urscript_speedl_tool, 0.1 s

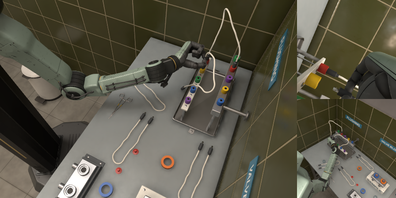R 256 717 685, 98 19 -2, 3 -6 100, 0, tips 24 42 128, 25 67 130, 8 54 76, -14 52 67. Base. Camera 1770, 0 83 55, 100 0 0

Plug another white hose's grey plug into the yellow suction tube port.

speedl(in_tool([0.074, -0.005, 0.029, 0.00, 0.00, 0.00]), a=5)
rq_move(254)
set_thumb([0.000, 0.000, 0.000])
set_index([0.000, 0.000, 0.000])
set_middle([0.000, 0.000, 0.000])
set_ring([0.000, 0.000, 0.000])
set_base([0.000, 0.000, 0.00])
